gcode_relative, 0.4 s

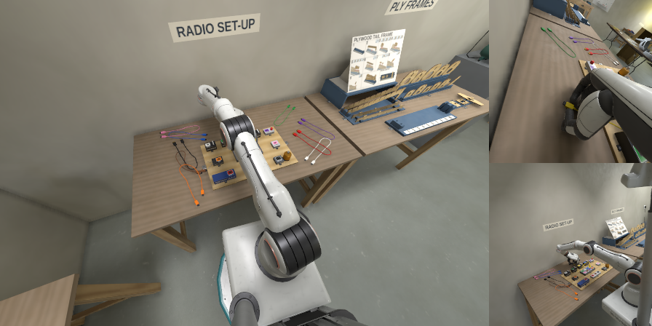R 800 -12 -3, 16 -7 -98, -40 -92 1, 7, tips 24 46 154, 25 88 156, 9 62 105, -14 57 94, -30 56 85. Base. Camera 13 139 715, 57 -15 -81, -25 -97 0

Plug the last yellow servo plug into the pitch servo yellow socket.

G91 G1 X0.0 Y0.0 Z0.0 A0.0 B0.0 C0.0 S0.7
M100 (thumb) -0.6 5.2 0.0
M100 (index) 0.2 -5.9 0.5
